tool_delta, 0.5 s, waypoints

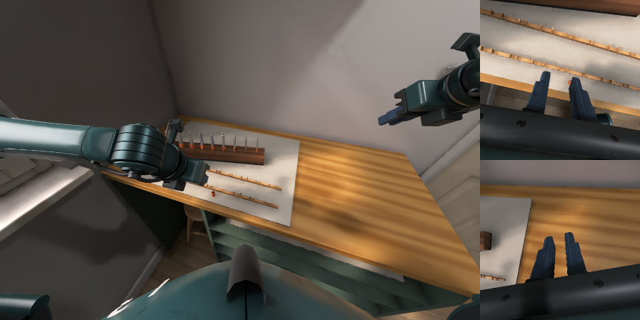R 360 186 351, 2 76 64, 100 0 -2, 15. L -113 325 291, 16 85 50, 96 -1 -29, 28. Base. Head 1 42. Camera 418, 0 67 74, 100 0 0

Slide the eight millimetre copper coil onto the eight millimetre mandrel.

R500500500 L479530513498493503500 B500500500
